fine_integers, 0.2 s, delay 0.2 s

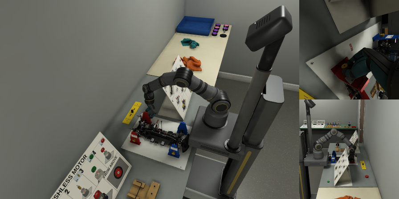R 492 61 49, 44 43 -79, -88 0 -48, 5, tips 12 26 104, 13 51 104, 6 37 59. Base. Camera 68 870 1066, 32 -66 -68, -92 -39 -6
49221,6131,4874,-18512,16496,-527,511,1250,2606,10373,1302,5082,10415,558,3671,5858,0,0,0

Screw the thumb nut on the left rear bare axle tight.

49637,6128,4784,-19782,19946,4753,0,1490,4704,9577,1604,3297,9630,557,3670,5587,-2,-2,-1
